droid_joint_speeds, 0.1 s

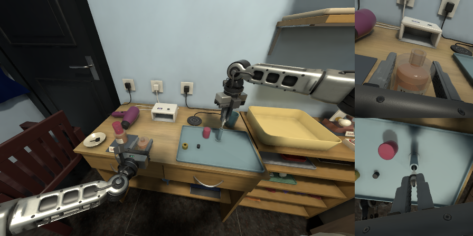R joints 102 61 -102 89 -84 89 -148, 473 -357 895, 0 0 -100, -7 -100 0, 10. L joints 57 32 -101 101 -46 -53 -67, 525 9 807, 89 -45 -7, -45 -89 0, 55. Torso joints 323. Base. Head -17 36. Camera 123 -26 1212, 77 -24 -59, -29 -96 0

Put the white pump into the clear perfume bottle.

[0.29, -0.24, 0.22, -0.09, 0.18, 0.46, 0.18, 0.93, 0.00, 0.00, 0.00, 0.00, 0.00, 0.00, 0.00, 0.59, 0.000, 0.000, 0.000, 0.00, 0.00, 0.00]
